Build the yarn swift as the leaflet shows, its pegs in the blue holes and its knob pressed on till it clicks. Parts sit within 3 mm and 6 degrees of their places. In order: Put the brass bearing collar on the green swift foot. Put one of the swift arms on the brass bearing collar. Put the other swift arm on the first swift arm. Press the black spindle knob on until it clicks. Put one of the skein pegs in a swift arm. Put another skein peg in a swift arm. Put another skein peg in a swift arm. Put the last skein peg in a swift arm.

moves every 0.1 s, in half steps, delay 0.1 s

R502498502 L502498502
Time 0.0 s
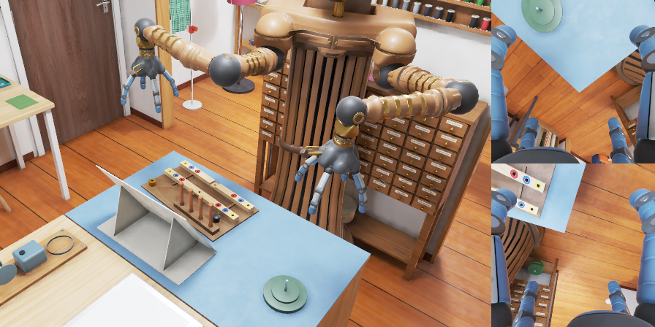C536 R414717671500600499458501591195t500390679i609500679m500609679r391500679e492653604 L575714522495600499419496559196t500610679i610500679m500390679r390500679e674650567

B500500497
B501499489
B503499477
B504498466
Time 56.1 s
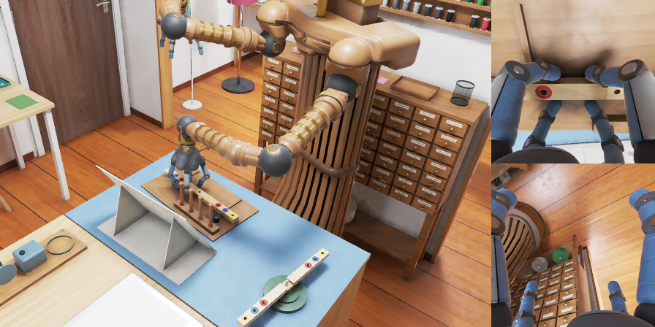C536 R431717807499600499534501594195t500390679i609500679m500609679r391500679e438653704 L457789619500600500600500501056t500537679i538500679m500461679r461500678e536707552

Lt500495500i495500500m500504500r504500500
Lt500495500i495500500m500504500r504500500
Lt500501500i495500500m500504500r504500500
Li495500500m500499500r504500500
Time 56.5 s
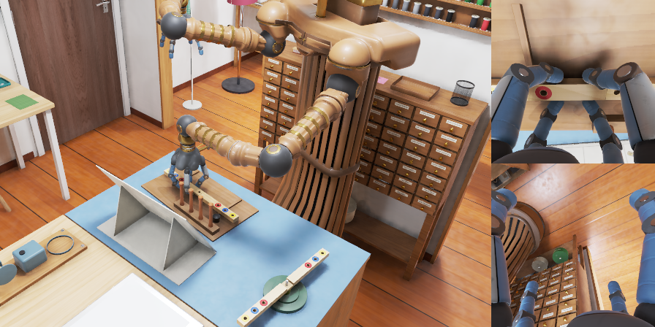C536 R431717807499600499534501594195t500390679i609500679m500609679r391500679e438653704 L457789619500600500600500501049t500534679i532500679m500465679r466500679e536707552

Lt500498499i498500499m500501499r501500499
Lt500493498i494500497m500506498r505500498
Lt500491497i490500495m500511496r509500496
Lt500491497i488499495m501513495r512501495
hold
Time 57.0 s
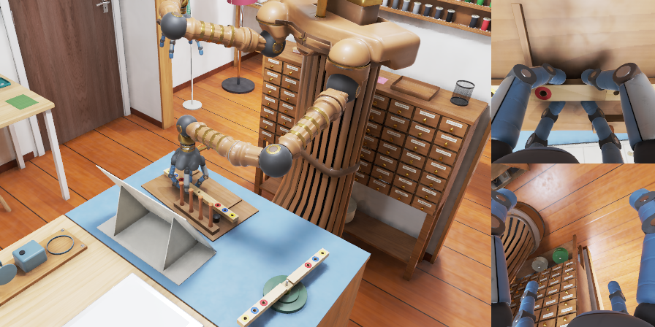C536 R431717807499600499534501594195t500390679i609500679m500609679r391500679e438653704 L457789619500600500600500501043t500530678i528502678m498468678r468498678e536707552

Li492498496m503510496
Li492497496r510503496
hold
L504494500
L504476500
L506454496
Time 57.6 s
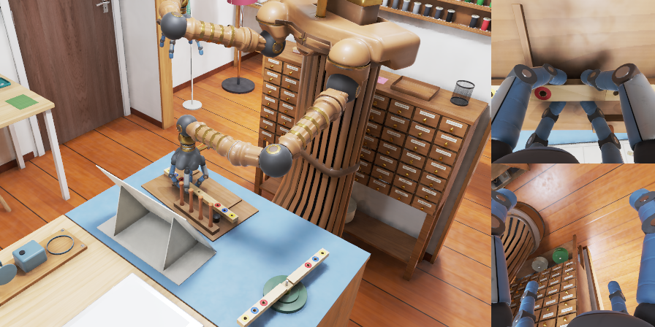C536 R431717807499600499534501594195t500390679i609500679m500609679r391500679e438653704 L457787619500600500600500501042t500530678i528502677m498468678r468498678e536706552

L513436487496500504500i493496497r510504496e505462486
L520426477492500507500e514450477
L533426458487500511500e534450466
L546434441483500515500e551452458
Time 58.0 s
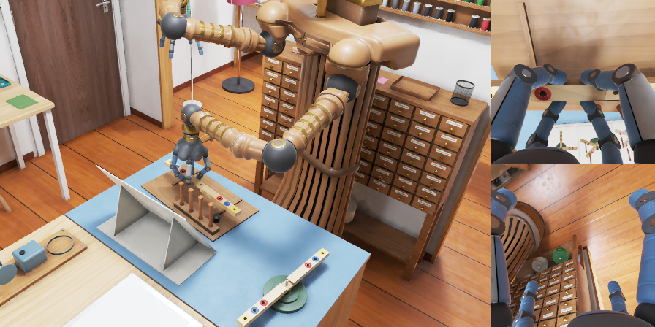C536 R431717807499600499534501594195t500390679i609500679m500609679r391500679e438653704 L461772613494600494600506501042t500530678i528502677m498468678r468498678e541697546

L553444430481500517500e567456453
L557452424479500519500i493495497m504510496r510505496e573460457
L559456422477498520500e575460461
L561458422477498520500e584462462
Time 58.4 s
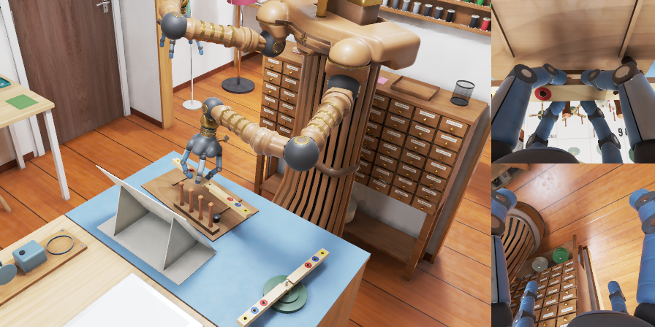C536 R431717807499600499534501594195t500390679i609500679m500609679r391500679e438653704 L472761596479596480598521499042t500530679i528501677m498468678r468499678e558687535

L559458422477500518500e586460466
L559460420479500517500t500492496i493494497m505510496r510506495e594462469
L561466420483500515500e600472475
L562470417485500513500e609478480
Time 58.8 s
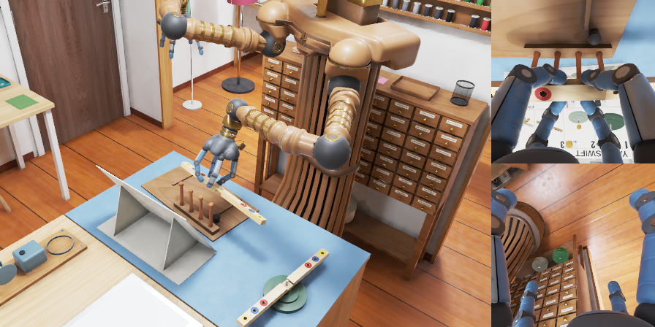C536 R431717807499600499534501594195t500390679i609500679m500609679r391500679e438653704 L484753578466588466594535495042t500530678i528501677m498468678r468499678e580680528

L562474415489498509500e615478484
L562480413492498505500e616480492
L560486412e616482500
L560494412500500498500e617482506
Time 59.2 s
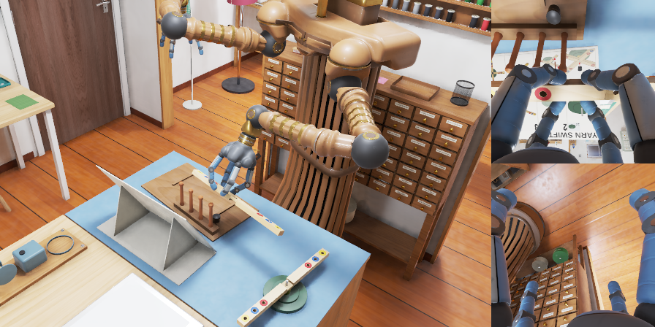C536 R431717807499600499534501594195t500390679i609500679m500609679r391500679e438653704 L496749559462584461592539493042t500530678i528501677m498468678r468499678e607675526

L560498412504500494500e607484513
L560504412507500491500m506510496r509507496e595484517
L560512414511498487500e585484516
L558514414515498485500e561480518
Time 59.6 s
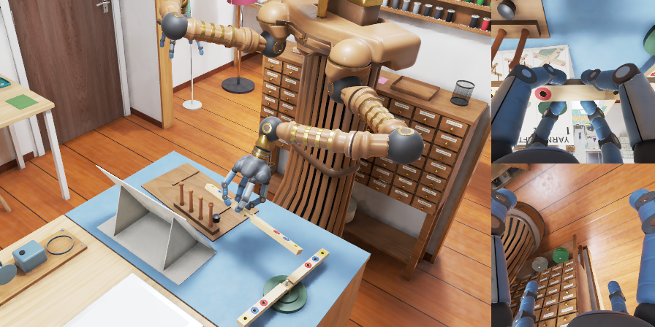C536 R431717806499600499534501594195t500390679i609500679m500609679r391500679e438653704 L509750539467588466594533495042t500530678i528501677m498468678r468499678e630672530

L556522414519500481500e543486513
L556524414523500478500e525492508
L556526414522500476500e512492503
L556528416522500476500t499492496m507510496e494500498
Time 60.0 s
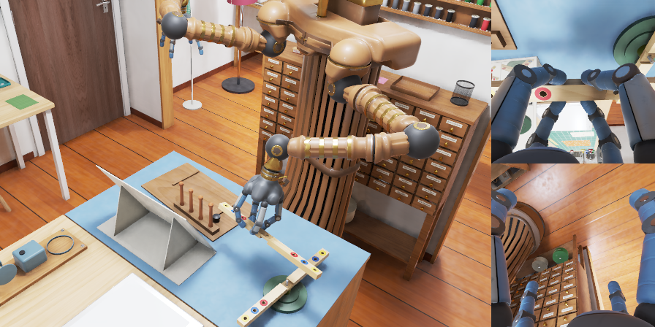C536 R431717806499600499534501594195t500390679i609500679m500609679r391500679e438653704 L522757521482597482598519499042t500530678i528501677m498468678r468499678e638670532

L554524416520498477500e488506495
L553526420521498479500e477512492
L544534435517500483500e471514490
L531538454511500485500
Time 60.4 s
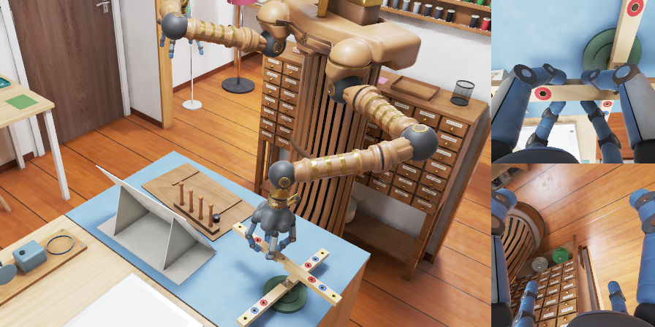C536 R431717806499600500534501594195t500390679i609500679m500609679r391500679e438653704 L533764504496600498600504502042t500530678i528501678m499468678r468499678e635672531

L516538477
L506534496
L500518504
hold
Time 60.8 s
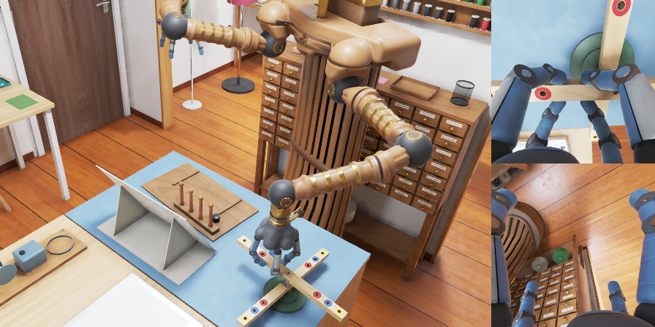C536 R431717806499600500534501594195t500390679i609500679m500609679r391500679e438653704 L535771500500600500600500502042t500530678i528501678m499468678r468499678e633676530

hold
hold
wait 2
L500496504
L498496506
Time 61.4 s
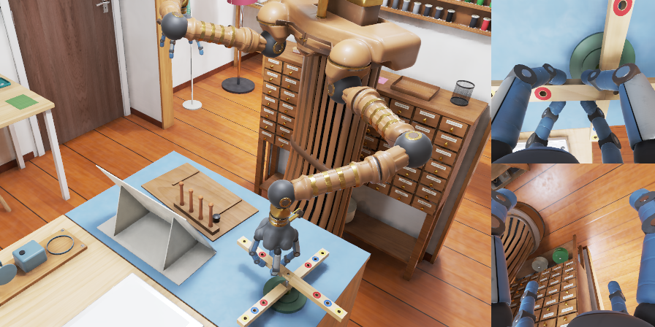C536 R431717806499600500534501594195t500390679i609500679m500609679r391500679e438653704 L535771501500600500600500502042t500530678i528501678m499468678r468499678e633676530

hold
hold
hold
L502508504500502498500
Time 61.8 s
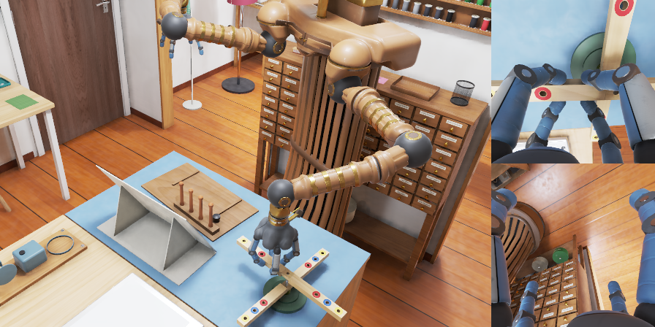C536 R431717806499600500534501594195t500390679i609500679m500609679r391500679e438653704 L535771501500600500600500502042t500530678i528501678m499468678r468499678e633676530

L505520508498504496500
L505522508
L502518504
L502512502
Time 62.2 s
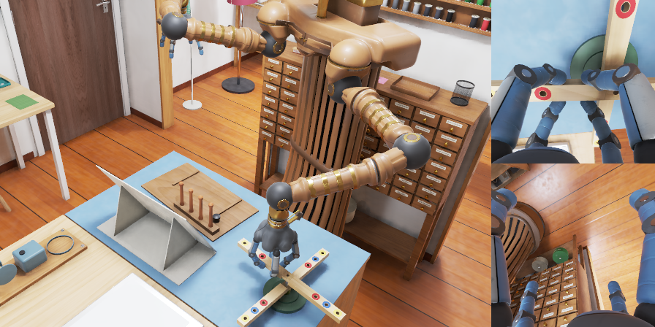C536 R431717806499600500534501594195t500390679i609500679m500609679r391500679e438653704 L536775502501600499600499500042t500530678i528501678m499468678r468499678e632679530

L502506500
L500502498
L500502498
hold
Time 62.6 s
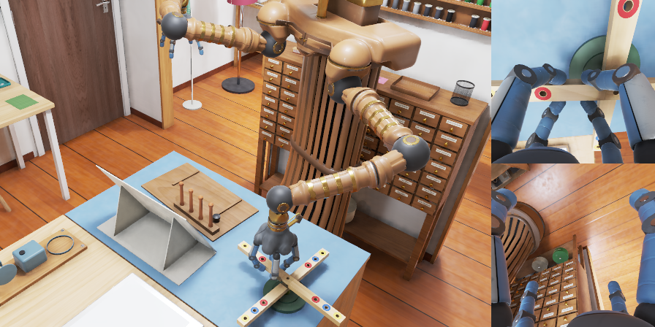C536 R431717806499600500534501594195t500390679i609500679m500609679r391500679e438653704 L536777501501600499600499500042t500530678i528501678m499468678r468499678e632680530

L502498500
L500498502
L498498504e488496497
L500500506e490496497
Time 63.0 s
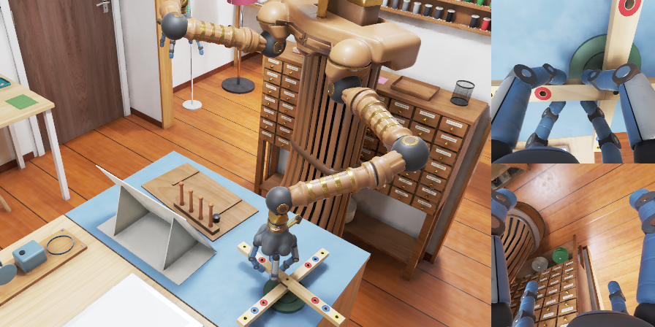C536 R431717806499600500534501594195t500390679i609500679m500609679r391500679e438653704 L535778501501600499600499500042t500530678i528501678m499468678r468499678e631680530

L502498506
L504498504
L504498500
L502502498500500500500
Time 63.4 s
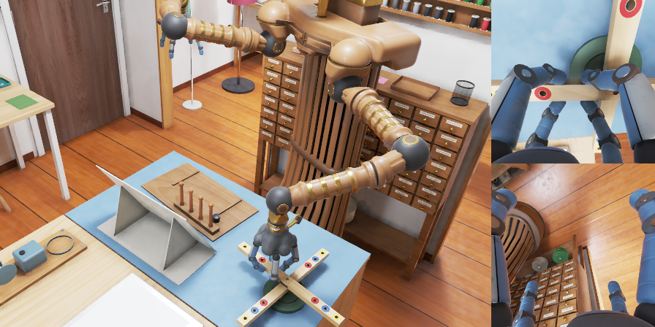C536 R431717806499600500534501594195t500390679i609500679m500609679r391500679e438653704 L536778501501600499600499500042t500530678i529501678m499468678r468499678e632680530

L500506498
L500506498502500502500
L502504500
L500500502500500502500
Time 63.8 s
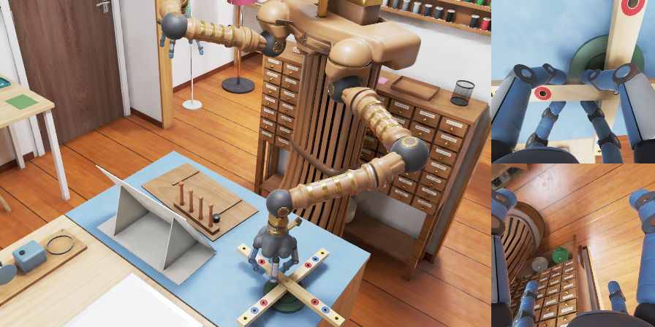C536 R431717806499600500534501594195t500390679i609500679m500609679r391500679e438653704 L536780501500600500600500500042t500530678i529501678m499468678r469499677e632681530

L498500504500500502500
L500498506
L505498508502502502500
L506498506
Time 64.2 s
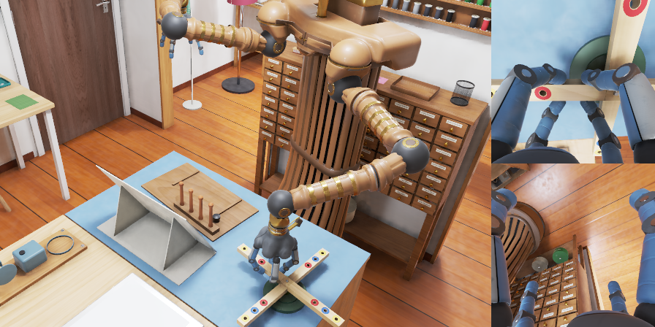C536 R431717806499600500534501594195t500390679i609500679m500609679r391500679e438653704 L536780501499600501600501500042t500530678i529501678m499468678r469499678e633682530

L506498502
L500498500
L498500498
L498506500496500496500
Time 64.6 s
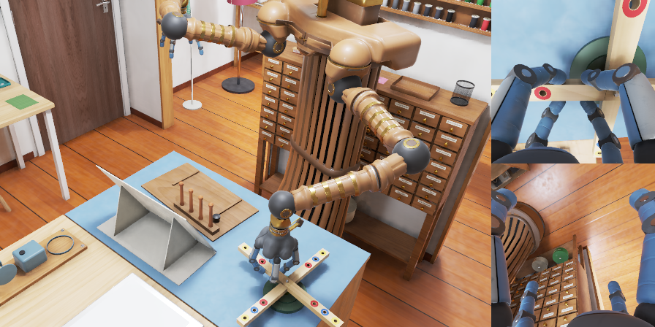C536 R431717806499600500534501594195t500390679i609500679m500609679r391500679e438653704 L536781501499600502600501500042t500530678i529501678m499468678r469499678e633683530

L498510504494500494500
L500506504
L500500504498500498500
hold
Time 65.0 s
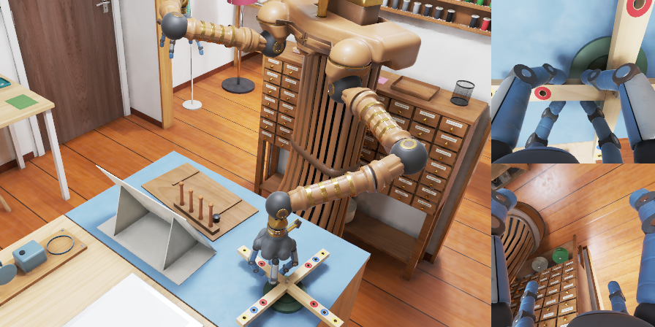C536 R431717806499600500534501594195t500390679i609500679m500609679r391500679e438653704 L536783501501600499600499500042t500530678i529501678m499468678r469499678e631683530

hold
L502498502t499494497i494496498m504508496r507504497
Lt500498499i498498499m502503499r502502499
Lt500501500i501500500m500499500r499500500
Lt500501500m500499500r499500500
Lt500502500i502499500m501498500r498501500
Lt500502500i503499500m501497500r498501500
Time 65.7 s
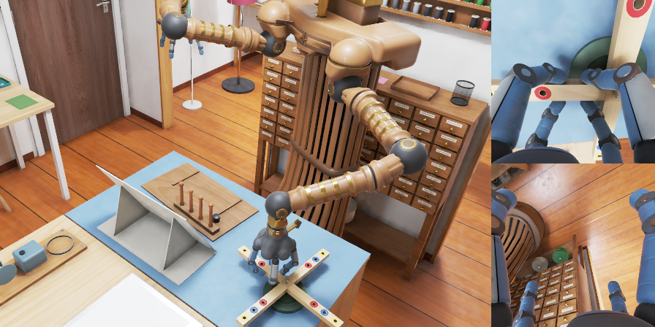C536 R431717806499600500534501594195t500390679i609500679m500609679r391500679e438653704 L536783501502600499600498500046t500532678i530502678m498466678r467498678e631683530

Lt500506500i507499500m501495500r495501500
Lt500506500i508498500m501494500r494501500
Li506499501m501497501r496501501
Li503499501r499501501
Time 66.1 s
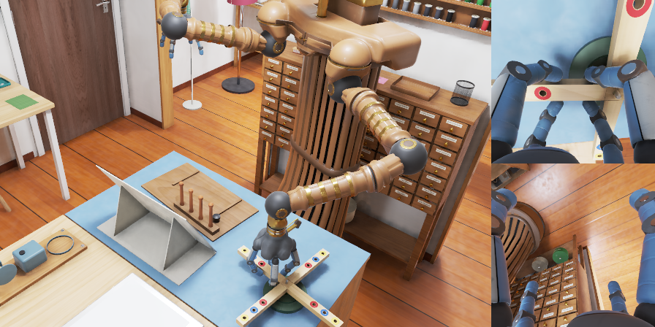C536 R431717806499600500534501594195t500390679i609500679m500609679r391500679e438653704 L536783501502600499600498500058t500538678i538501678m500461678r461499678e631682530

Lr500501501
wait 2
L500474504e496482498
L500450506t500500501e500468500
L495432514498508500500e498460500
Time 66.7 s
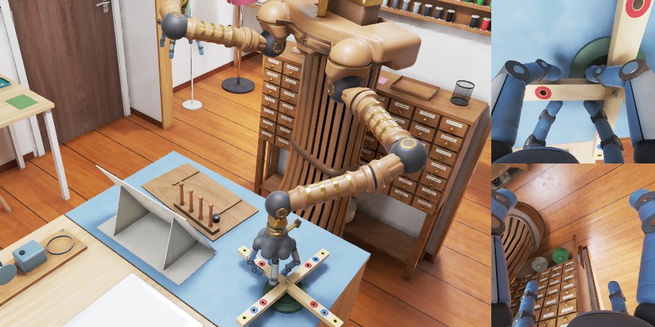C536 R431717806499600500534501594195t500390679i609500679m500609679r391500679e438653704 L535779501502600499600498500058t500539678i539500679m500461679r461500679e632679530

L488428527496516500500e496460500
L481436541496524500500e488464499
L476448552494532498500e488468499
L474464556494536498500e482474497
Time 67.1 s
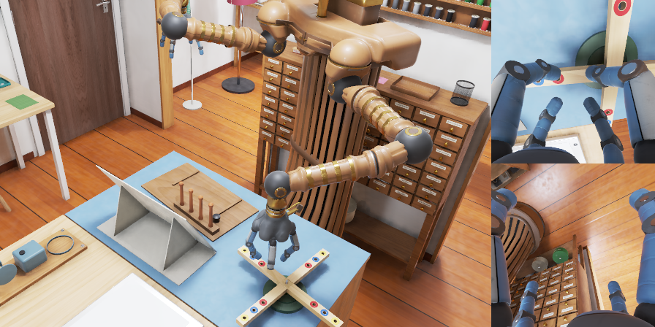C536 R432717806499600500534501594195t500390679i609500679m500609679r391500679e438653704 L532765508501600495599498486058t500539679i539500679m500461679r461500679e631670530

L472472558494536498500e474478496
L472478556494536496500e470480494
L474482558492536497500e468486494
L474484558492536497500e466486494
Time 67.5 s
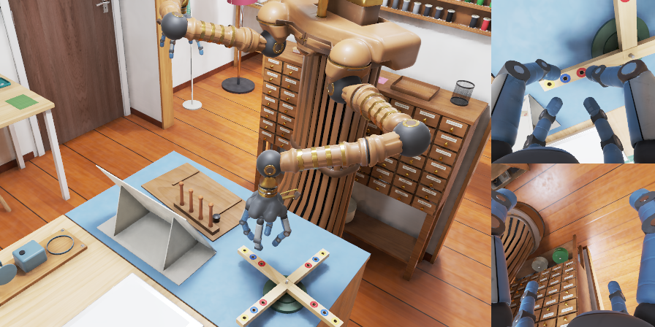C536 R431717806499600500534501594195t500390679i609500679m500609679r391500679e438653704 L526760519501599489591495459058t500539679i539500679m500461679r461500679e627665529

L474484558494536496500e462486495
L472486558494536496500e460484495
L474490558494536496500e456482497
L474492556492534495500e452486495
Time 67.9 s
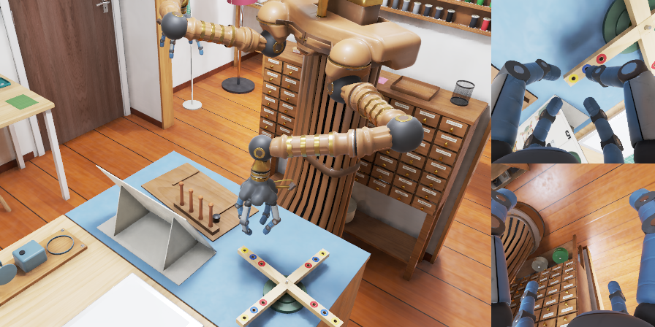C536 R431717806499600500534501594195t500390679i609500679m500609679r391500679e438653704 L520757532500599483576489436058t500539679i539500679m500461679r461500679e619661529

L476492556492534495500e450490496
L478494554494532494500e452492495
L477498550494530494500e448492498
L476498552493532492500
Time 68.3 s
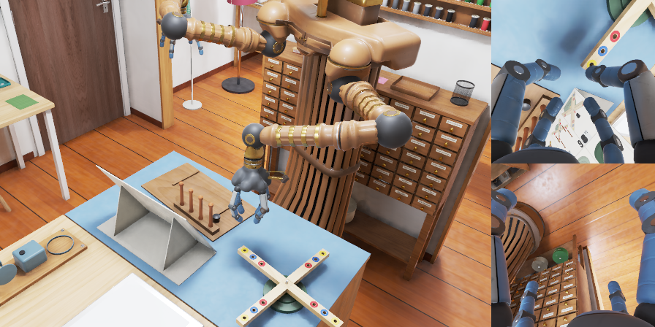C536 R431717807499600500534501594195t500390679i609500679m500609679r391500679e438653704 L514756544499597477555481419058t500539679i539500679m500461679r461500679e609658528

L474500556493534492500
L474502558491534491500
L474504558491534491500
L474506558491536491500e422492507
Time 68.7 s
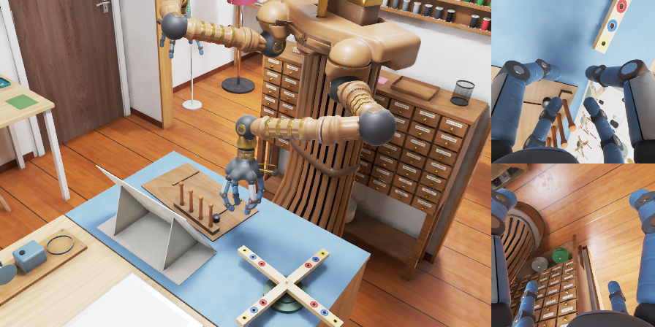C536 R431717807499600500534501594195t500390679i609500679m500609679r391500679e438653704 L509756555499596471534473410058t500539679i539500679m500461679r461500679e595657529

L474508556491534491500e422492509
L474508556491534491500e421496512
L476510558493534488500e421502514
L476510558493534488500e417500520
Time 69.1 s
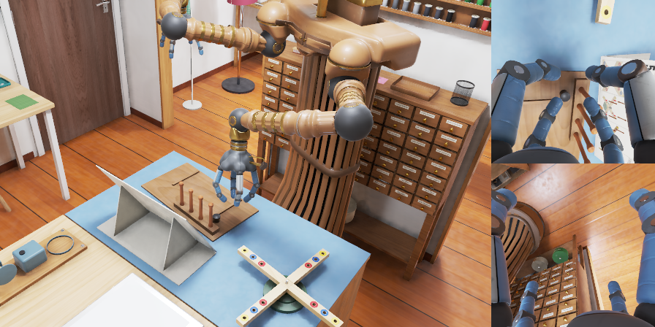C536 R431717807499600500534501594195t500390679i609500679m500609679r391500679e438653704 L503758567498594465507466406058t500539679i539500679m500461679r461500679e579655531

L474510556491534489500
L474510554491532487500
L476510552493530486500
L483508543493524490500
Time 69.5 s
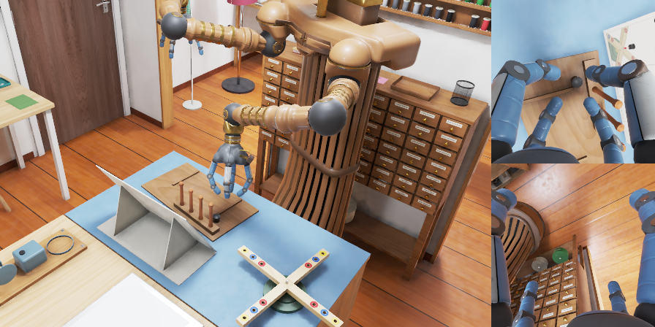C536 R431717807499600500534501594195t500390679i609500679m500609679r391500679e438653704 L496761579498592460480461410058t500539679i539500679m500461679r461500679e561655537

L488504531496518494500
L495502516498510496500
hold
hold
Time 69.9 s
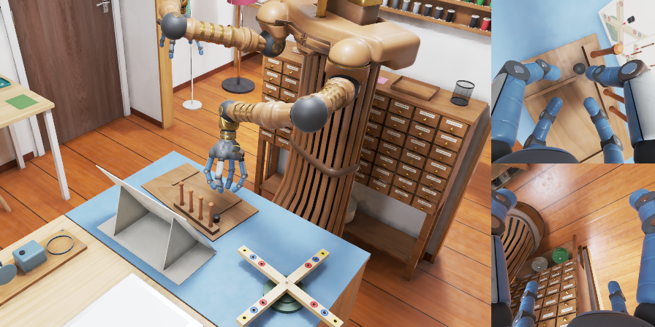C536 R431717807499600499534501594195t500390679i609500679m500609679r391500679e438653704 L494762584497590457468459415058t500539679i539500679m500461679r461500679e555656540

hold
hold
hold
L504500500
L504500498
